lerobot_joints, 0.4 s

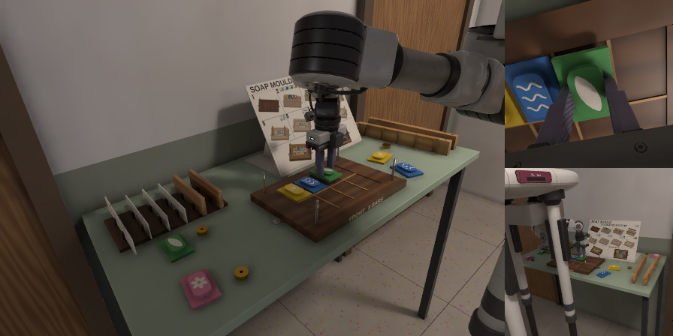R joints -75 107 102 136 86 69 -57, 572 57 53, 0 -1 -100, -2 -100 1, 33. Torso joints 640. Base. Camera 70 677 445, 73 -53 -44, -61 -79 -7
{"j1.pos": -75.3, "j2.pos": 106.9, "j3.pos": 101.7, "j4.pos": 135.6, "j5.pos": 86.1, "j6.pos": 69.4, "j7.pos": -56.6, "grip.pos": 30, "t1.pos": 640.1, "forward.pos": 0.0, "left.pos": 0.0, "turn_left.pos": 0.0}

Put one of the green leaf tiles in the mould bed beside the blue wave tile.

{"j1.pos": -74.9, "j2.pos": 106.4, "j3.pos": 102.9, "j4.pos": 135.3, "j5.pos": 87.3, "j6.pos": 68.9, "j7.pos": -56.9, "grip.pos": 18, "t1.pos": 640.1, "forward.pos": -0.2, "left.pos": 0.1, "turn_left.pos": 0.0}
